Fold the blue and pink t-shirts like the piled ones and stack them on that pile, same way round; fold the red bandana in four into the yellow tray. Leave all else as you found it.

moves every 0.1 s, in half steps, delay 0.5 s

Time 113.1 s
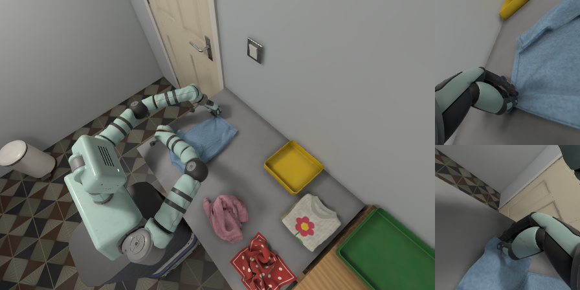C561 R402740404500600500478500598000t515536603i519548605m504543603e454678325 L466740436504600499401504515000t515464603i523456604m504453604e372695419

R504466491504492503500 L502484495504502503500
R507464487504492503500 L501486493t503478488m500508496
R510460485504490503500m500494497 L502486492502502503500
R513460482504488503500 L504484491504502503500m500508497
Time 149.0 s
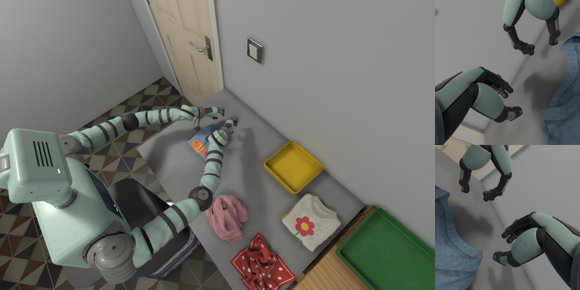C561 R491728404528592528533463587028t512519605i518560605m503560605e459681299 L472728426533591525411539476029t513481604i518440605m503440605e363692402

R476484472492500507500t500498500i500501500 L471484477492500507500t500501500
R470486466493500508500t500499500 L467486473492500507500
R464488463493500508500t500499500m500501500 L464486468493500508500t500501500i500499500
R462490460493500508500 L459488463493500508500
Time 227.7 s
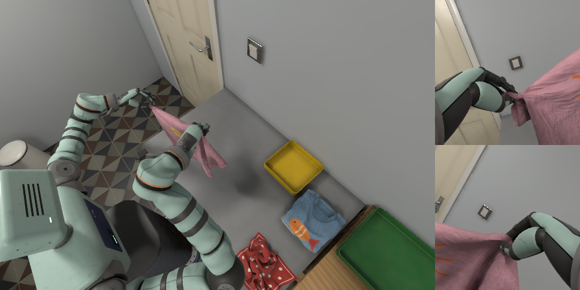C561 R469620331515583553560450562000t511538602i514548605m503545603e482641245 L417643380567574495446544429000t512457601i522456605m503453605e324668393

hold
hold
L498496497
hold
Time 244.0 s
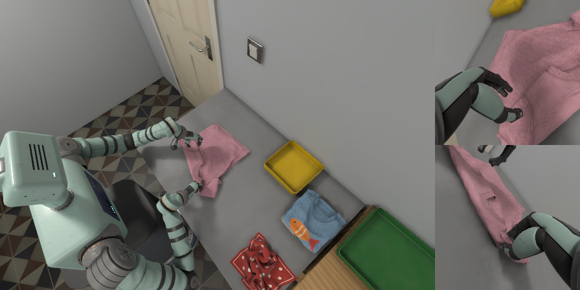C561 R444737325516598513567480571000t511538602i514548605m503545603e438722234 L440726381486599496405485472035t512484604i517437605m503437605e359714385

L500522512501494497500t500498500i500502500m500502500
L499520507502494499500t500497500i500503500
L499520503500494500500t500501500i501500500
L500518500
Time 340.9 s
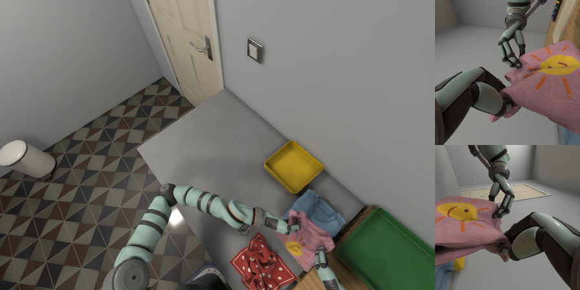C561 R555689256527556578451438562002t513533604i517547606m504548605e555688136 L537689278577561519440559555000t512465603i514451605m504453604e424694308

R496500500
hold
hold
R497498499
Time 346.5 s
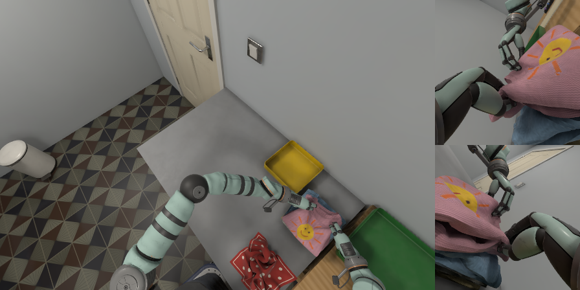C561 R579717276509579561472443578002t513533604i517547606m504548605e553696165 L561717297556583499426551544000t512465603i514451605m504453604e457654301

R505512504491500509500 L502512508493500508500
R502508503492500507500 L499510507493500508500
R501506502494500506500 L500508504495500507500
R502502499
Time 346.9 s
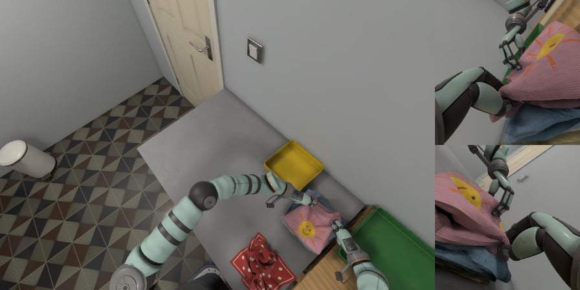C561 R582721278501584555477447582002t513533604i517547605m504548605e551694172 L563721300548587492422547540000t511465603i513452605m504453604e464655296

L497498499500498500500
R496496497
hold
hold
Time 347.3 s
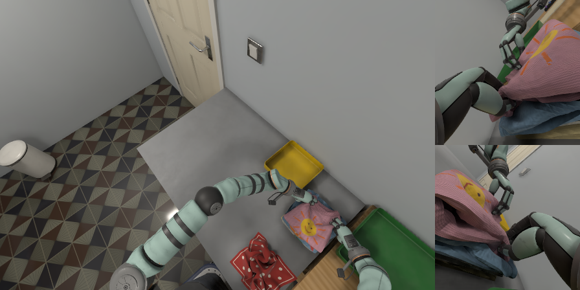C561 R583724279496587550480450585002t513533604i517547605m504548605e549692179 L564724302542590488418543538000t511465603i513452605m504453604e468660292

hold
hold
R497496495
hold
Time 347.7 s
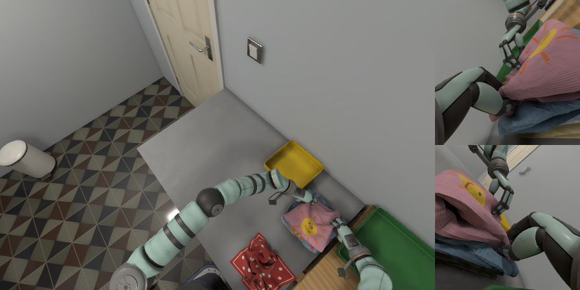C561 R583725279495587549481451585002t513533604i517547605m504548605e549691181 L564725302541590487418543537000t512465603i514452605m504453604e469661292

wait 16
R494498497497502502500 L494500497498500501500
R492500493496502505500 L491500496496500505500e501514502
R491500491496500505500 L491500496497500506500e499514503
R490500490496500505500 L491500496496500505500
L493498495
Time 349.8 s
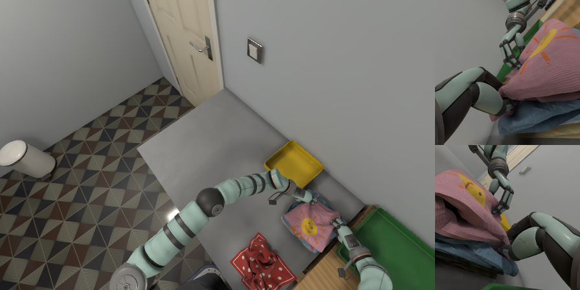C561 R583725279495587549481451585002t513533604i517547605m504548605e549692180 L564725302541590487418543537000t512465603i514452605m504453604e469661292

hold
R496496497
hold
hold
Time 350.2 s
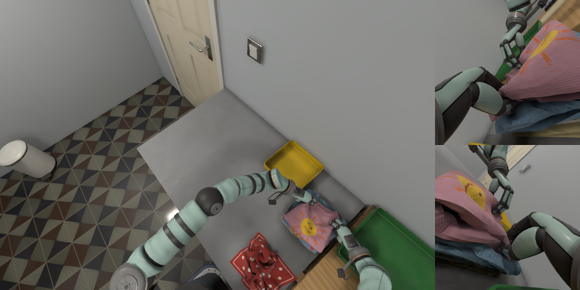C561 R582726278493588547483452586002t512533604i517547605m504548605e549692179 L563725302539591486417541536000t512465603i514452605m504453604e468662293

hold
hold
R498496497498500501500 L495498498501500502500
Rt503522490i500484493m500492496 Lt504481491i503517493m500506497
R497496495497500499500t501509496i500494497m500498498 L495496498t502493498i503508497m500501499e501512502
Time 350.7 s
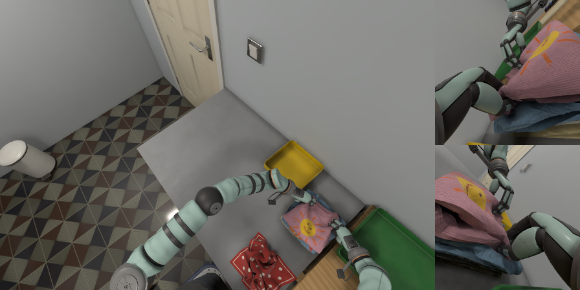C561 R582726278492588546483453587002t512533604i517547605m504548605e550692179 L563726301538591484416541536000t512465603i514452605m504453604e468662293

R497496495496500497500t501499500i501501499m500501500 Lt501504501i502499500m500497500e497514504
R497496495t500492501i501507500m500505500 L494496501t499510501i500494500m500493500
R496496493497500499500t500494501i501504500m500502500 L492496502501500502500t500508501i500497500m500497500
R498496492496500500500t500491501i501508500m500506500 L491496500t500511501i501492500m500493500
R499494494t500497500i500502500m500503500 L493494499t500505501i500495500m500497501e497510504
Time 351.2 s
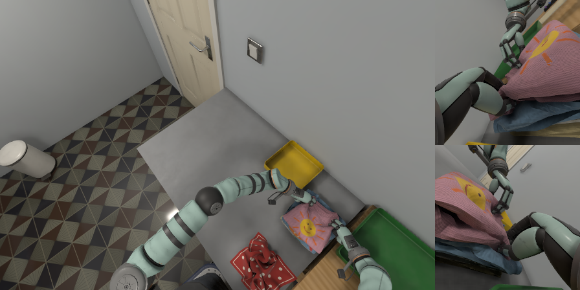C561 R582726278491589545483454587003t512533604i516547605m503549605e550691179 L563726301537591484416540536001t513466603i518452605m503452605e468662293

R499494494497500499500t500494500i500504500m500507500 L493494499t500505500i500492499m500495500e496512505
R496494493496500497500t500497500i500501500m500502500 L491496500i500497500m500498500e499510503
R496492493497500499500t500493500i500504500m500503500 L490496503501500502500t500504500i500497500m500496500e500506500
R498494492497500499500i500502500m500501500 L491496500
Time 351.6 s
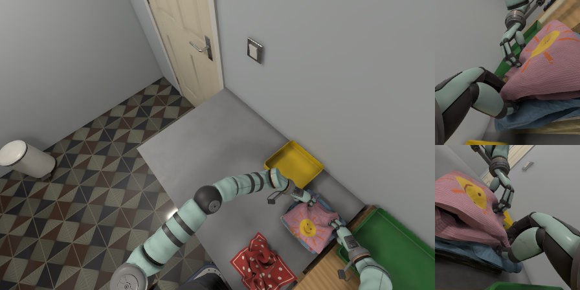C561 R582726277492590543483456588012t512527604i518552605m503552605e550691178 L562726302537592485416540536014t513473604i518447605m503447605e467662294

R500494491497500499500t501492500i500504500m500503500 L491494500t500505500i500498500m500496500
R498492492497500499500i500502500m500502500 L489492501
R498492492497500499500t500493500i500503500m500503500 L489492501501500502500t500504500i500498500m500497500
R498492492497500499500i500503500 L489494501i500498500
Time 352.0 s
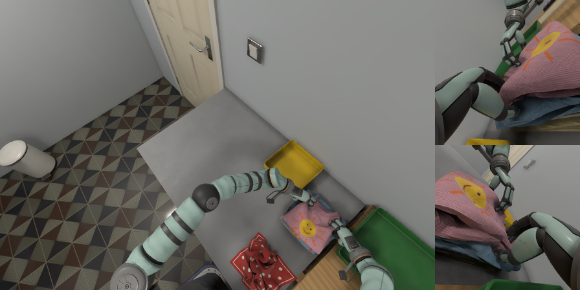C561 R582725276492591541483458589022t512523604i518556605m503558605e551690178 L561725302536592485416539536025t513479604i518440605m503442605e465661295

R498492492497500499500t500498500i500502500 L491494500
R498492492497500499500t500502500 L490494503
R499492489t500503500 L489492504
R499488489 L488490502
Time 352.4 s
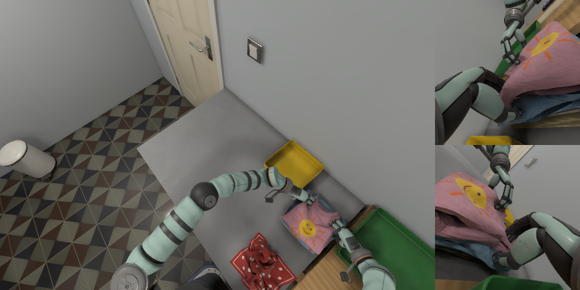C561 R583725275493592539483460590032t513516604i518560605m503561605e552689177 L559725303536592485415539536033t512483604i518438605m503438605e464660297

R500484488 L485488502
R499482487e505488497 L484488504
R496482489e504488495 L486488503
R499480489e504492495 L487484501
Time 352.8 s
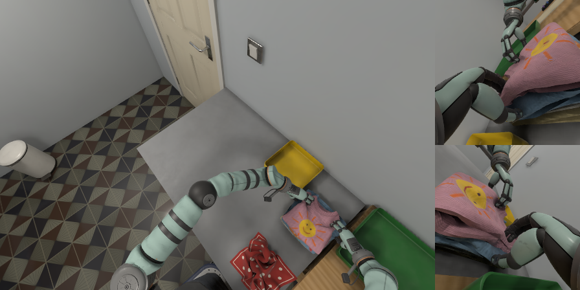C561 R583724273493593537482462591035t513514604i518562605m503562605e553688175 L558724304535593485415538537036t512485604i518436605m503436605e463659298

R494480490 L486482499
R494478490 L488480500
R494474490 L487474498
R491472489 L486470496
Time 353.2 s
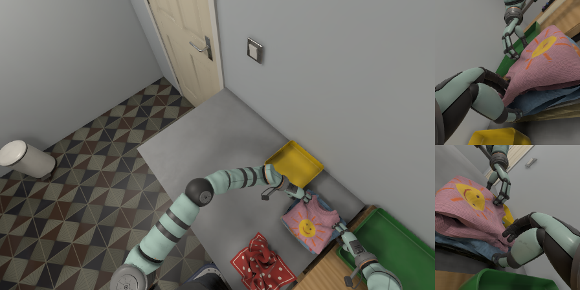C561 R584721271493593537482462591034t513516604i518562605m503562605e554686172 L555722305535593486415538537036t512485604i518436605m503436605e460656299

R490470487 L486466496
R491468489 L488464495
R490466490 L487462493
R490466490 L489462492e491482500
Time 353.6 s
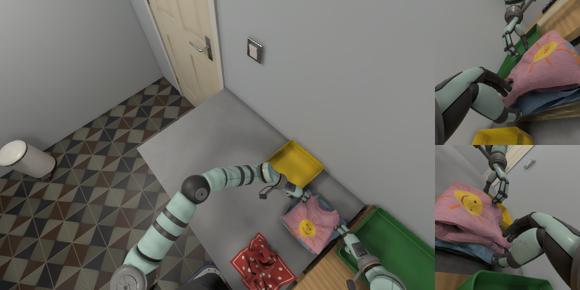C561 R583717269493593537482462591034t513516604i518562605m503562605e555685170 L553719306535593486415538537036t512485604i518436605m503436605e458653300

R493478492 L493474495e497492499
R495492496 Le506504499
hold
hold
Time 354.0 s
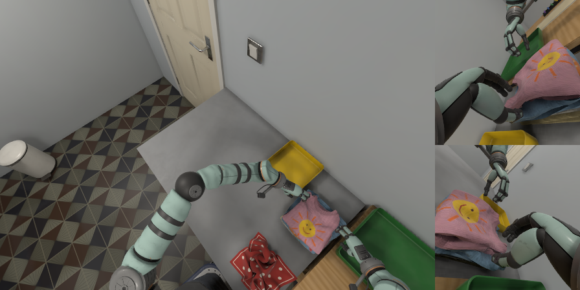C561 R582711267493593537482462591034t513516604i518562605m503562605e557682166 L551712305535593486415538537036t512485604i518436605m503436605e455648301

hold
hold
R496488497 L496488497
R496472497e484502516 L496472497e497498499
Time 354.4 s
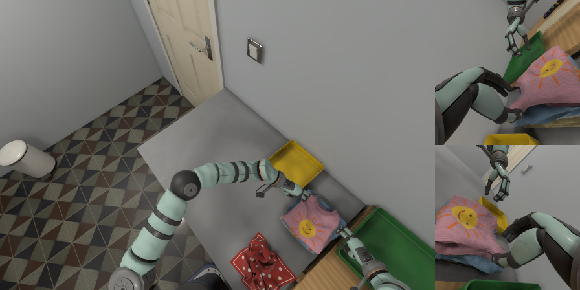C561 R581708266493593537482462591034t513516604i518562605m503562605e558680164 L550708304535593486415538537036t512485604i518436605m503436605e453644301

R496454497e471496523 L496454497e494490497
R494442497501500497500e467482527 L494444497e495480491
R494444497e468476529 L494446497e500480488
R497454499500500500500e471470530 L499454498e505484488
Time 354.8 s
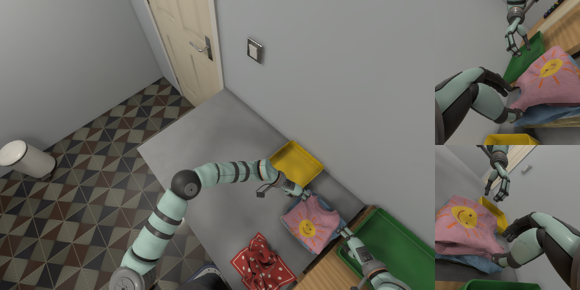C561 R581708266493593537482462591034t513516604i518562605m503562605e558680164 L550708304535593485415538537036t512485604i518436605m503436605e453644301

R500468500e472470527 L502466499e507490487
R500472500e472468527 L500472500e505494488
R500480500e470470528 L499480498e506500490
R497494499498500501500e477486524 L497494499e508512493
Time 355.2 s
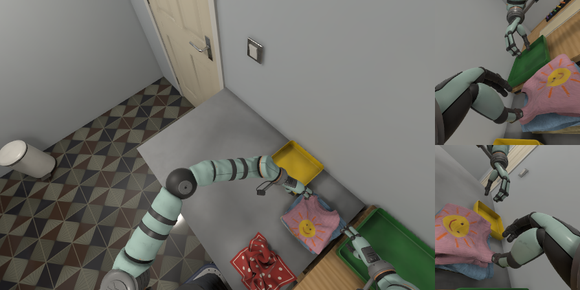C561 R580696266494593537482462591034t513516604i518562605m503562605e552677167 L549696304535593486415538537036t512485604i518436605m503436605e450638300

Le505514497
hold
hold
R498494497
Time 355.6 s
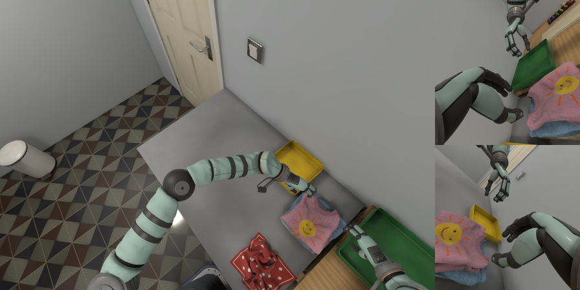C561 R581690266493593537482462591034t513516604i518562605m503562605e548672171 L550690304535593485415538537036t512485604i518436605m503436605e450635299

L496494497500500500500 B500501500
B499509500
L496496497 B498522499
B498536498
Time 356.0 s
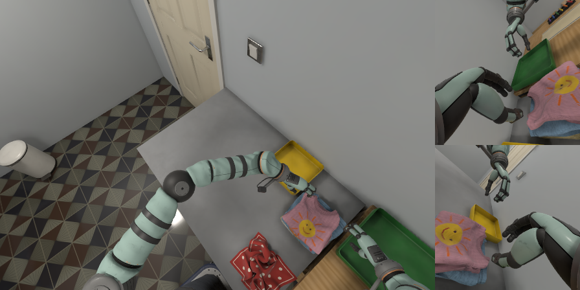C561 R581691266493593537482463591034t513516604i518562605m503562605e545670174 L550691305535593485415538537036t512485604i518436605m503436605e450636298

B498547498
B497555499
B496559499
B496560498
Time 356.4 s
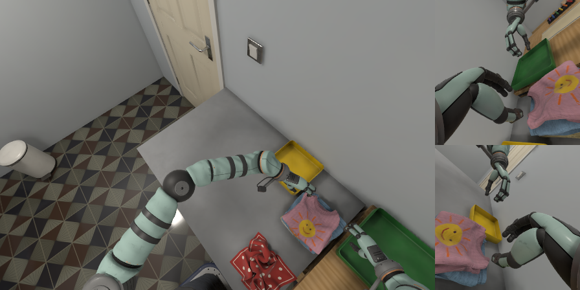C561 R580691267492593537482462591034t513516604i518562605m503562605e545670174 L549691305534593486415537537036t512485604i518436605m503436605e449636299

B497556498
B497550498
B497540499
B498529499
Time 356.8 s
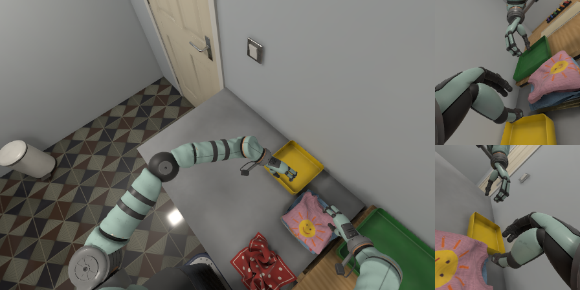C561 R563691287493593536482463591034t513516604i518562605m503562605e527670193 L532691325535593485415538537036t512485604i518436605m503436605e433636319

B499515500
hold
hold
hold
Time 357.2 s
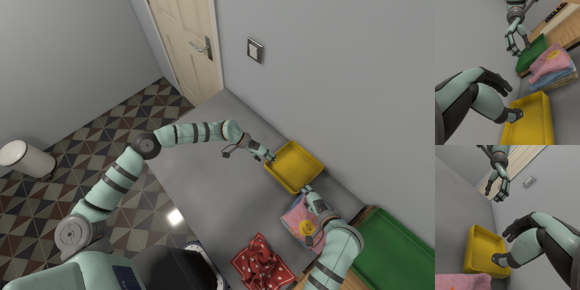C561 R548690303493593536483463591034t513516604i518562605m503562605e513670209 L518691341535592485415538537036t512485604i518436605m503436605e419636335

hold
hold
hold
hold
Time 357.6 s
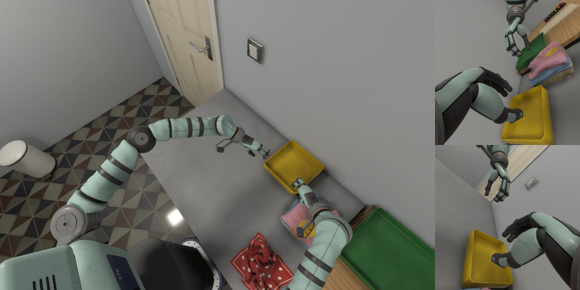C561 R547691304493593537483463591034t513516604i518562605m503562605e510670212 L517691343535593485415538538036t512485604i518436605m503436605e417636338

hold
R498498492 L499496494
R490498483497498499500 L493496488501500502500
R482498471 L489498481502502503500
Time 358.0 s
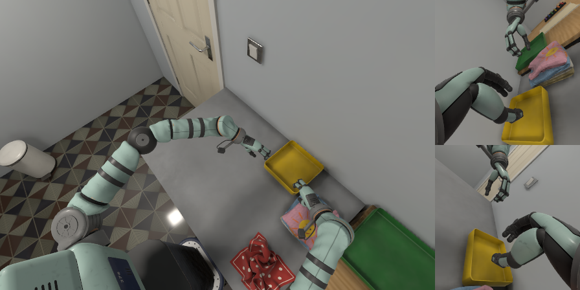C561 R546690305493593537483463591034t513516604i518562605m503562605e510670212 L516691343535593485415538537036t512485604i518436605m503436605e416636338

R477498462497498499500 L487498477502502503500
R476502456495496498500 L487498473502502503500i500501500
R474504453495496498500 L488498470503502505500
R471504452493496499500t500501500 L489502467503502505500
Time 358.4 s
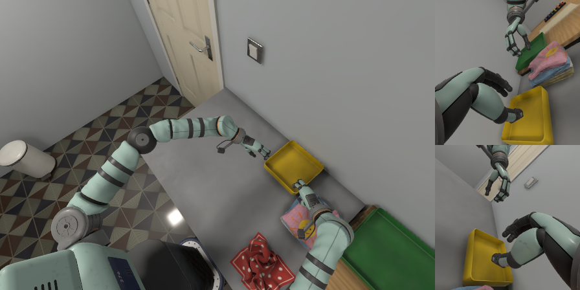C561 R546691303493593536482464591034t513516604i518562605m503562605e511671210 L516691342534593485415537538036t512485604i518436605m503436605e416635338

R468506451493496499500 L489504463503504505500
R466506450493496499500 L488504461503504505500t500499500
R465508449493494499500 L488506458501504506500m500501500
R462510448493494499500 L489506456502504508500
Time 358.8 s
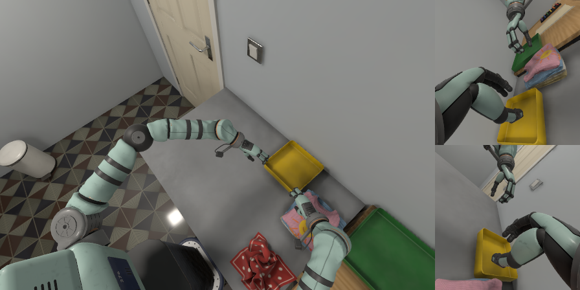C561 R542691296494594533480466592034t513516604i518562605m503562605e512675203 L514691338532594486415534539036t512485604i518436605m503436605e415633339

R459512447491494500500 L490510453504504507500
R457512448490494499500 L489510451504504507500
R454514450492494498500 L490512449502504508500i500501500
R451514452492494498500 L491512448504504507500
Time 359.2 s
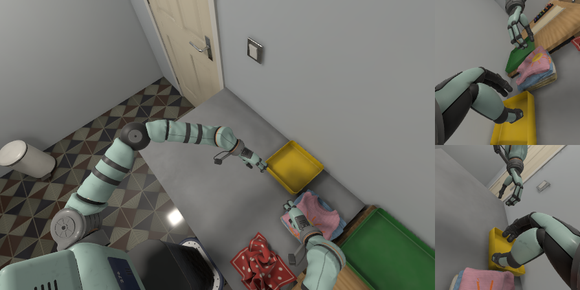C561 R534694284494596527477472593034t513516604i518562605m503562605e513679188 L511693329527596487414530542035t512484604i518437605m503437605e415628338

R445518450490494499500 L493514442504504507500
R441520451490494499500 L494516439504502507500i500499500
R437522453492492498500 L498520430504502507500t500499500i500501500m500501500
R434526454492492498500i500499500m500499500 L499524425504502507500
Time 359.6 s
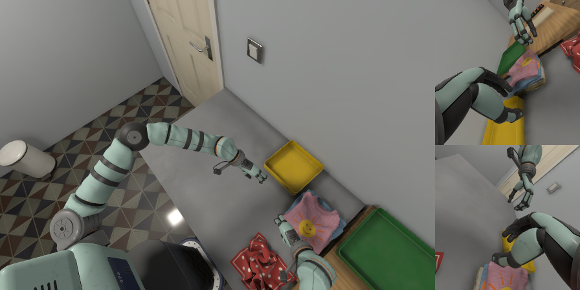C561 R525697272495598521473478594033t513516604i518562605m503562605e512681176 L509696318521597489414523545035t512484604i518437605m503437605e417624335

R433528457492494498500 L502528421504502507500i500501500
R435528461493494499500 L504530420504502507500
R439528465493494499500e483516477 L505532422503504505500
R445530471492492498500 L505534426503504505500
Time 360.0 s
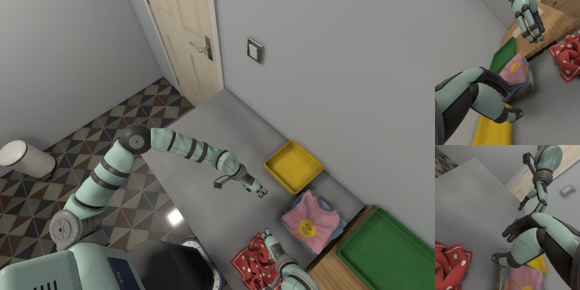C561 R512702261496599515468485594033t513516604i518562605m503562605e510682165 L509701305515598492414517548034t512484604i518437605m503438605e422621329

R452530479492494498500 L505534438503502505500
R458528482492494498500 L505532447503502505500
R468526488492494498500 L505530456503502505500
R478526494495496498500 L505528468503502505500
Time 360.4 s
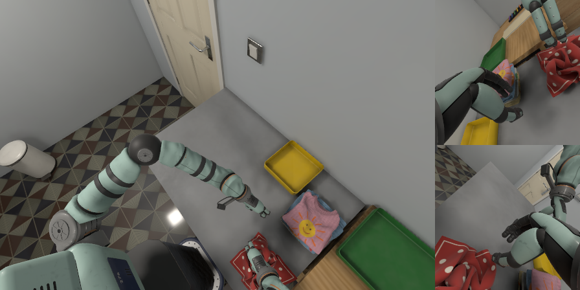C561 R500708253497599510465490593033t513516604i518562605m503561605e507683159 L509707290511599494414512550033t513483604i518438605m503438605e429620321

R485526497497498499500 L504526479
R486524496 L504526486501500502500
R489524497 L502526492
R490522499 L501522493
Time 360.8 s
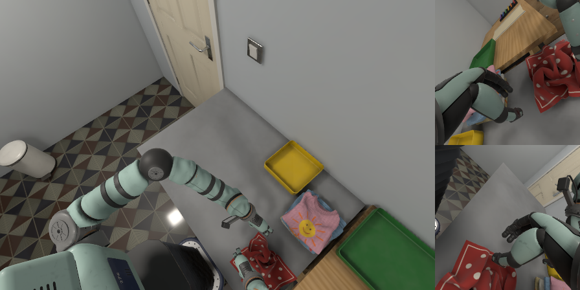C561 R490715248499600504460496592033t513516604i518562605m503561605e504686155 L511715276506600496415507552033t513483604i518438605m503438605e437623311

R493520499 L499520494
R493520499 L501520497
R496518500 L499518498
R496514500 L497516499
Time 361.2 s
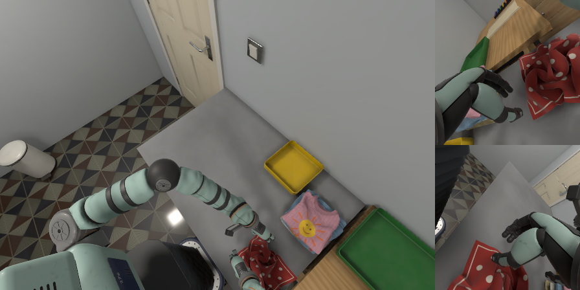C561 R487722247499600502459498591033t513516604i518562605m503561605e502689155 L512722272503600498415504552033t513483604i518438605m503438605e441628304

R496508500
L497500499
R498496501
hold
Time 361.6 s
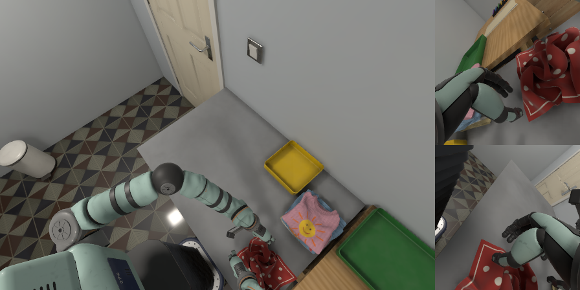C561 R486728247499600502459498591033t513516604i518562605m503561605e499693154 L513728271503600498415504552033t513483604i518438605m503438605e443634303

hold
hold
R497496502 L497496504
R497496504e497508506
L497496502
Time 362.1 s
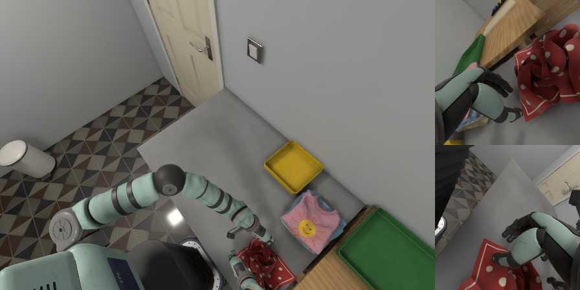C561 R486729247499600502459498591033t513516604i518562605m503561605e499693154 L513729271503600498415504552033t513483604i518438605m503438605e443635303

R498498501
hold
hold
R496504500t500501500 L498504501
R496510500t499500500 L497510502
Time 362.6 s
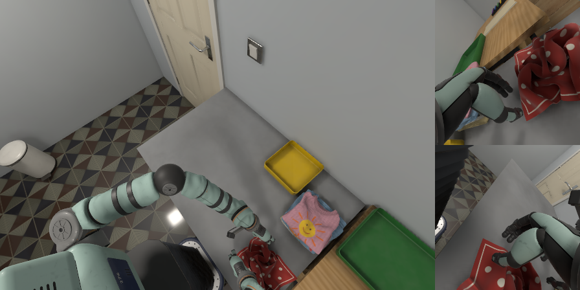C561 R486729248499600502459498591033t513516604i518562605m503561605e498694155 L513729271503600498415504552033t513483604i518438605m503438605e443635304

R496516500t500504500i500497500m500498500 L497516502t500496500i500502500m500502500
R497520502t500502500i500499500m500499500 L498518501t500498500i500501500m500501500
R497522502t500504500i500498500m500498500 L497520499t500497500i500502500m500501500
R496522500t500501500m500499500 L497522499t501500500
R496522500t500499500i499500500 L497522499t500501500
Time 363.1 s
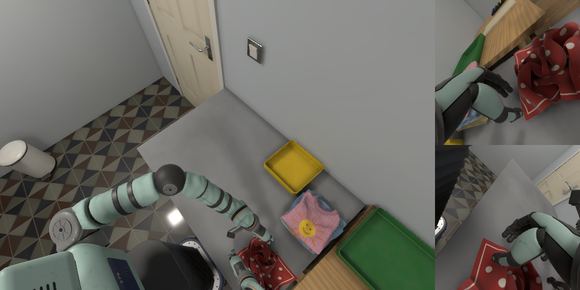C561 R486730248499600502459498591032t513517604i518562605m503561605e498695155 L513730271503600498415504552033t513483604i518438605m503438605e443636304

R494520501t500499500i499500500 L498520501t500499500i500499500
R496516500i500501500 L498516501t499500500i500500501m500501500
R497512499i501500500 L497512502
R497506502 L496506500
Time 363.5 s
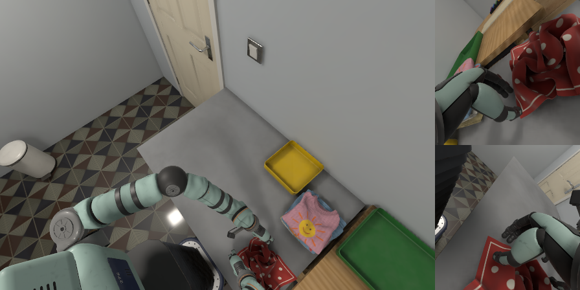C561 R486736248499600502459498591027t513520604i518559605m503560605e496698155 L513736271503600498415504552029t513481604i518440605m503439605e444641304

Li500500499
R498502501 Lt501501500i500500499
Rt501501500
Rt501503500i500498500m500499500
